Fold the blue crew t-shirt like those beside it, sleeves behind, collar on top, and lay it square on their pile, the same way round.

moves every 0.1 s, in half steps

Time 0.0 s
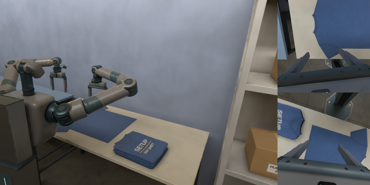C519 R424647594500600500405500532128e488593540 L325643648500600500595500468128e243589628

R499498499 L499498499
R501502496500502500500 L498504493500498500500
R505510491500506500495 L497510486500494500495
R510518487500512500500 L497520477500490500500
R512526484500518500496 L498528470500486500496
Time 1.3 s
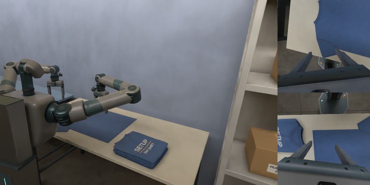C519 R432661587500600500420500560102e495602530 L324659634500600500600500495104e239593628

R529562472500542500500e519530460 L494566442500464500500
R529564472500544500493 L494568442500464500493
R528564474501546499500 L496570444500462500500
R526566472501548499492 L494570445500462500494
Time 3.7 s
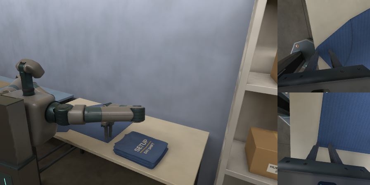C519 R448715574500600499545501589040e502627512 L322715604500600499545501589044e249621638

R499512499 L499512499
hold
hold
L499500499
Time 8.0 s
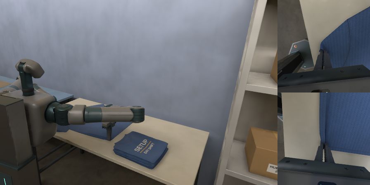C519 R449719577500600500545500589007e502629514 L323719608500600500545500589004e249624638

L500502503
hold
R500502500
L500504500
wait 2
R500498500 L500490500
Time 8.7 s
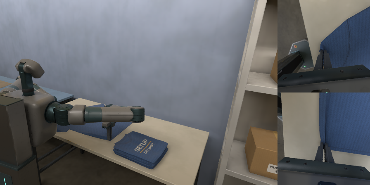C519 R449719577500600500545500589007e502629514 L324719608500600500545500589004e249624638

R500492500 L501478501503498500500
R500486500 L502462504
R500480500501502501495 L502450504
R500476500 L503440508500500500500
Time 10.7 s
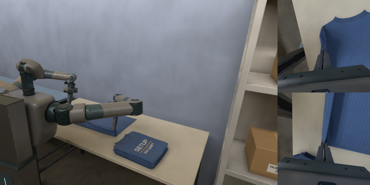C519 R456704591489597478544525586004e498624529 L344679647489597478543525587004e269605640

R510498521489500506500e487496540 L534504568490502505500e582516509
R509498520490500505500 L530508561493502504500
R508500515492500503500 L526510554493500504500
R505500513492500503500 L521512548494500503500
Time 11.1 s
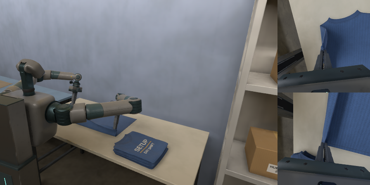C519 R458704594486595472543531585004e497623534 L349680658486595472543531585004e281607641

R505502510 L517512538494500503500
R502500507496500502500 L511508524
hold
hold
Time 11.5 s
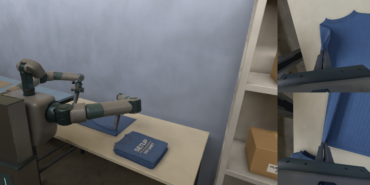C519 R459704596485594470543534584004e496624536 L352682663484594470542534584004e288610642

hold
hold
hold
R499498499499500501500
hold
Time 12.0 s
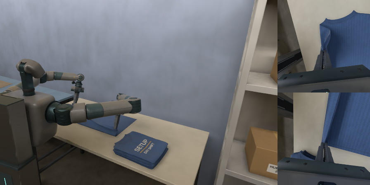C519 R459704596484594470543534584004e496624536 L352682663484594470542534584004e288610642

hold
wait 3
R497498500
R496498499 L494498497 B501500499
R494498497500498500500 L491498495 B502500498
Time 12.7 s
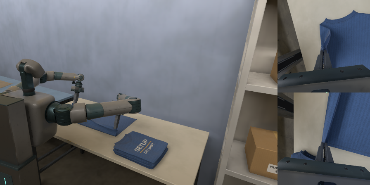C519 R459704595484594469543535583004e496624537 L352682663484594470542534584004e288610642

R490498496 L486498492500498500500 B504500497
R487498496 L483500489 B505500496
R483498495500498500500 L478498485500496500500 B507500495
R481498493500496500500 L474498481 B508500494
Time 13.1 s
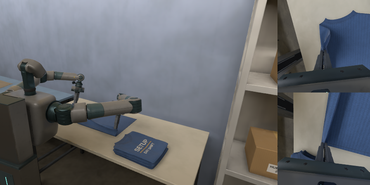C519 R459704596484594470543534584004e497624537 L352682664484594470542534584004e287609644

R480498492 L470498480500496500500 B510500492
R476498491500496500500 L465498476499496501500 B511500491
R473498491500496500500 L462498473497496500500 B512500491
R471498489500494500500 L460498470497494500500 B513500490
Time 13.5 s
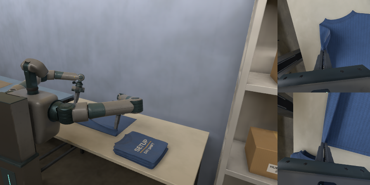C519 R459705596484594470543534584004e499624538 L353682664484594470542534584004e285609650

R469496490 L455498469 B514500489
R467496488500494500500 L452498466500494500500 B514500488
R464498488499494501500 L451498465500494500500 B515499488
R464498485499494501500 L448498462500494500500 B516499487
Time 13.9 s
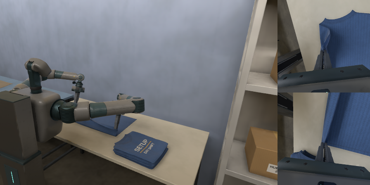C519 R459704595484594470543534584004e502624538 L353682664484594470543534584004e283608657

R461498486499494501500 L448498462500494500500 B517500487
R461498486500494500500 L445500462499492501500e440494493 B517500486
R459496486500492500500 L442498459497492500500 B518500486
R461498486500492500500 L442498459497492500500 B518500486
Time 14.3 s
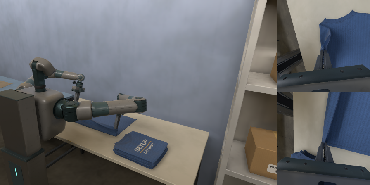C519 R459704595484594470543534584004e505624539 L353682664484594470543534584004e282607664

R461498486500492500500 L444496458499494499500 B518500486
R461498486500494500500 L444498461500494500500 B517500486
R461498486500494500500 L444498458500494500500 B517500486
R461498486499494501500 L445498459499492501500 B517500486
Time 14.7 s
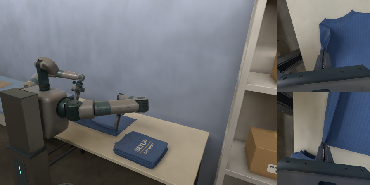C519 R460704595484594470544534583004e509624541 L353682664484594471543533584004e280607672

R463498487499492501500 L447498460 B517499487
R464498488 L449498463499492501500 B516499488
R466498487500494500500 L451498465e450498489 B516500488
R466498487500494500500e495494517 L452498463500494500500e453498489 B515500488
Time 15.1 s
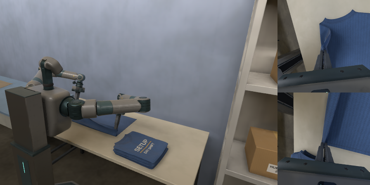C519 R460704595484594470543534583004e512624543 L353682664484594470543534584004e280607678

R467498488500494500500 L454498467500494500500e456498489 B514500489
R471498489500494500500 L458498469e460500490 B512500490
R474498489 L462498473500496500500 B511500491
R476498491500496500500 L465498476499496501500 B510500492
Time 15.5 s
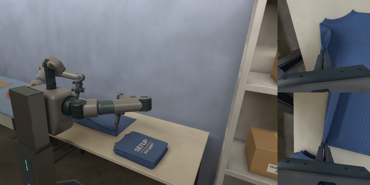C519 R459704595484594470543534583004e514623544 L353682663484594470543533584004e279607683

R479498491500496500500 L470498477499496501500 B509500493
R481498493 L473498480 B508500494
R484498493 L477498484 B507500495
R487498493500498500500 L483498486500498500500 B505500496
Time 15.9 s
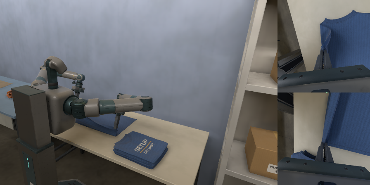C519 R459704595484594470543534583004e516623546 L352682663484594470543534584004e279607686

R491500495 L487498490 B503500497
R493498496 L491498492
hold
R497498497
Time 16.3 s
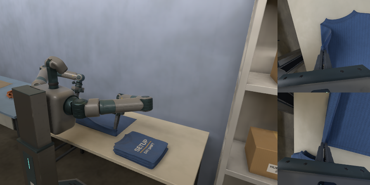C519 R458704594484594470543534584004e516623546 L352682663484594470543534584004e279607687

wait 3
R499498499
R500498500 L499498499
R500498506497498500500 L502502507497500500500
R505500513494498503500 L503506517493498502500
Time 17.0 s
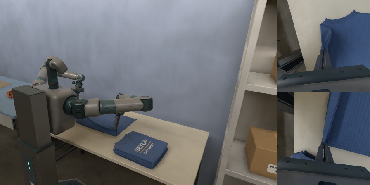C519 R459704595484594469543535583004e516623546 L352682663484594469543535584004e279608687

R505504515490498505500 L509514528490498505500
R506506517489498506500 L515520536489500506500
R505508515486500506500 L521526542487500507500
R506510514485500508500 L524534545485500508500
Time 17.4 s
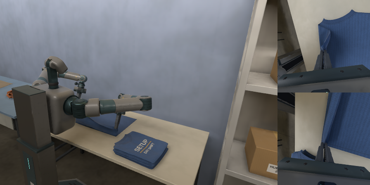C519 R460705598482592464541540582004e515625551 L354685668481591464541541582004e283610688

R506512514483500509500 L525540546483500509500
R508514515482500510500 L523548546483500509500
R509516514480500509500 L521554545482500510500
R507518513479500510500 L521560542482500510500e567540514
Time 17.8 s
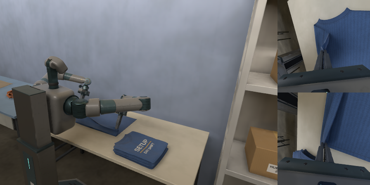C519 R461708600476586454539552576004e513628557 L358694677476585453538552576004e292616691

R507520510480500509500 L518562536480500509500
R503520508480500509500 L516564529480500509500
R503520506480500509500 L513564524483500509500
R502518504483500509500 L510562518483500509500
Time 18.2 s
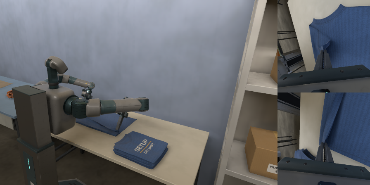C519 R462711602472578445536562570004e511632563 L361704682472578444535563570004e302624693

R502518504483500509500 L506558514486500509500
R501516501485500508500 L503552508487500507500
R500514500486498506500 L502544504489500506500
R499512499490498505500 L500536500490500505500
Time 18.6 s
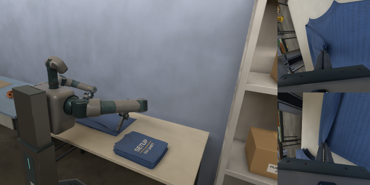C519 R462714603469572438533569564004e509636567 L362712684469572438532569565004e309632693

L499524499
L500512497
hold
hold
L499498499
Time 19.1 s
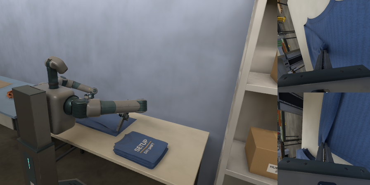C519 R462715603469571437532570564004e508637569 L362715684468571437532571563004e311635693

hold
hold
R501498499
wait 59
R497496494499500501511 L497494494500500500511
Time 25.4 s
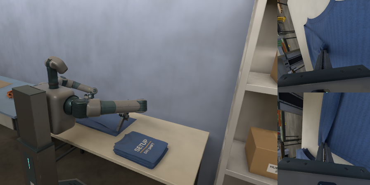C519 R462715603469571437532570564004e508637569 L362715684468571437532571563004e311635693

R495492490499500501526 L495490490500500500526
R494486486 L493486487
R494488486 L493488487
R495490490 L495488490
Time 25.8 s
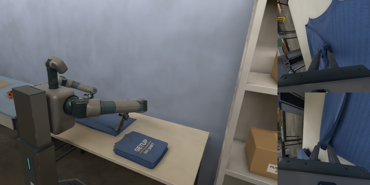C519 R462714601468571437531571563030e508637568 L361714683468571437532571563030e310634693

R497492494
R501494501 L501494501
R505496510e495494511 L505498510
R509496520 L510498518
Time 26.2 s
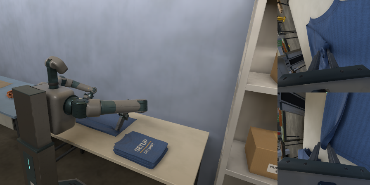C519 R462713601468571437531571563030e509636568 L361712683468571437532571563030e310633693

R512496525 L513496524
R515496528 L515494528
R516494532 L516492532
R517492535501500499500 L517490535
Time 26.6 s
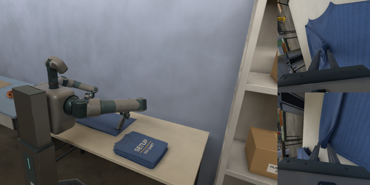C519 R464712606468570437531571563030e507636571 L364712687468571437531571563030e314634693

R518488536 L518488536
R519486538 L519486538
R521484539501500499500 L519484538501502499503
R521484542508500494500 L521484536510502495500e535488498
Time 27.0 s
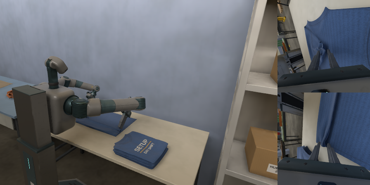C519 R467710612468571437532571563030e505635575 L367710693469571437532571563033e320634693

R524484547517500491503 L518484536518502492500e513472498
R527482553527500487500 L519482538527500487500
R530480559531500485500 L521482542531500485500
R533480564535500483500 L524480547533500482500
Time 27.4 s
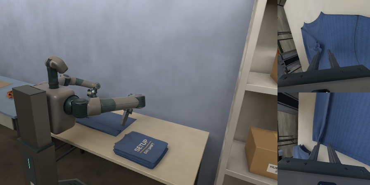C519 R471708621472579445536561571033e504631576 L370708700472579445536561571033e319629693

R536480570536500482500 L527478550536500482504
R539478572538500481500 L527476553538500481500
R539476572538500481504e501462496 L527476553538500481500
R537476571538500481500 L526476552538500481500
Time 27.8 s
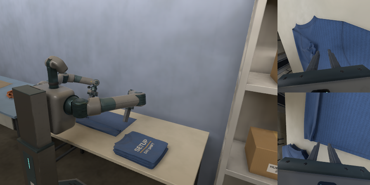C519 R477705632481591462541542581037e505626575 L374705708481591463541542581037e315622693

R537476568535500481500 L525476549535500481503e474466498
R533478564532500484500 L524476545532500484500
R528480557528500485500 L521478539528500485500
R519486538521500490500 L513486527
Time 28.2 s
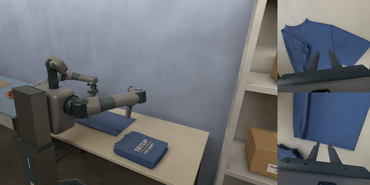C519 R482702642489597477544525586037e505621574 L378702715489597478544524586040e310617693

L508492515511500494500
hold
L500498500
hold
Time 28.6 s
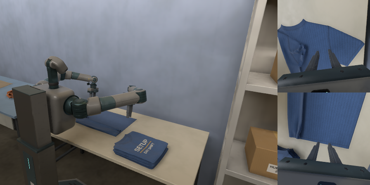C519 R484701646492598484544517588037e506620573 L379701718492598485545517588040e309616693

R499498499
R494498489 L494498489
R487498473503500500500 L487498473501504499500
R475498451504500498497 L476498453503506497497
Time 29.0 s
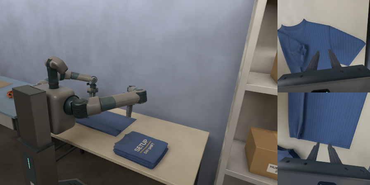C519 R483701644493599485544517588037e506620572 L378701716492599485545517588040e308616693

R464498433 L468498434504510496500
R455500416506500497500 L462498418504512496500
R451502404506500497500 L456500409504514496497
R448506398508500497494 L453504401505516494493
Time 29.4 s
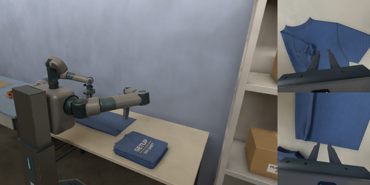C519 R477701631495599489545513589028e511619562 L373701704494599489552513585030e297614692

R445508395508500497500 L450508398505520494500e433496489
R445512395508500497497 L450512398505522494496e439498489
R445514398508500497500 L455514402507522493500e445500489
R449520405508500497496 L458520411507522493496
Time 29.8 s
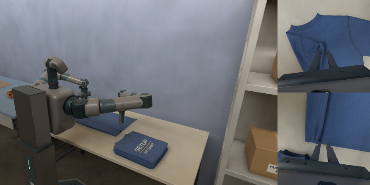C519 R468703615497600494545507589021e515620550 L365703688496600494561507579022e286614690

R454524415508500497500 L461524419507522493500
R461528428508500497497 L465528429507522493497
R469528440507500496500e508512469 L471530440507522493500
R475530451507500496497 L479532452507520493496
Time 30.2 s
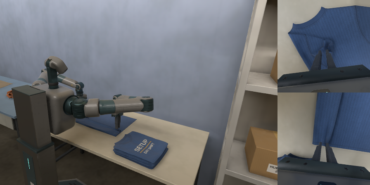C519 R462708603500600499545501589015e517623542 L360708677500600499571501571015e279616688

R481530462507500496500 L485534464505520494500
R485530472508500497500 L488534475507518496500
R490528482 L492532482506516497500
R494526489504500498500 L495526487504512496500
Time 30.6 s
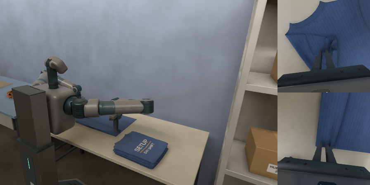C519 R460712599501600503545497589015e518625539 L358713674502600502577497564015e277620688

R496522493 L498522493
R498516496501500499497 L497516497
R499508499501500499497 L499510499500500500497
hold
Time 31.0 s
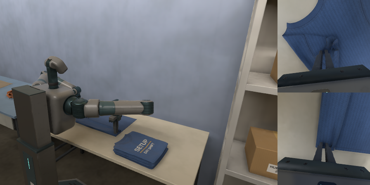C519 R460715599502600504545496589012e518627539 L358716673504600503579495562012e277622688

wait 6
R499500499 L499500499
hold
R499502499 L499502499
hold
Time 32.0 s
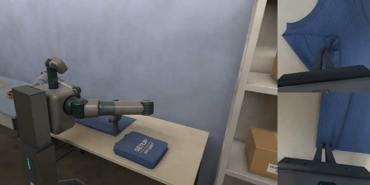C519 R460716599502600504545495589012e518628539 L358716673503600503578496562012e277622688

hold
R500500497 L500500497
L500500497
R500502497 L500502497
hold
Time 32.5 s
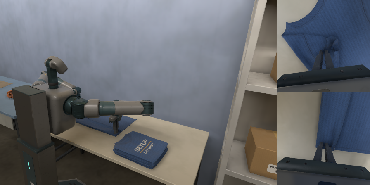C519 R460716598502600504545495589012e518628539 L358717673503600503578496562012e277622688

R500502500 L499502499
hold
hold
hold
R499502499 L499500499
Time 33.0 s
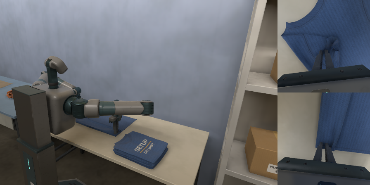C519 R460716599502600504545495589012e518628539 L358717673503600503578496562012e277623688

R497506497 L499504499
R497510497 L499506499
R496510499 L500506500
hold
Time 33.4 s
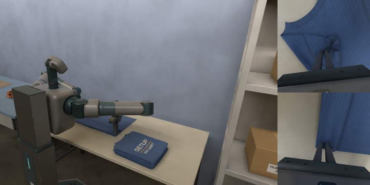C519 R460718599502600504545495589012e518629539 L358718673504600503578496562012e277623688

R499504499500502503508 L500502500500500500512
R501502501 L503502503
R503502506499500501508 L506502505500500500522
R503502508500500500500 L510502507
